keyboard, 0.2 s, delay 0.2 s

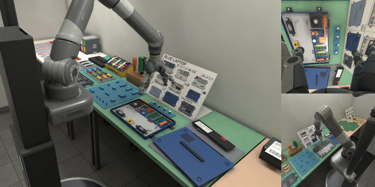R 105 577 1163, 5 100 4, 81 -6 58, 152, tips 0 -91 176, 30 122 159, 0 90 178, -30 123 159. Base. Camera 737, 2 47 88, 100 -5 0

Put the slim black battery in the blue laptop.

> x38 thumb 0 14 5 middle 0 -17 4
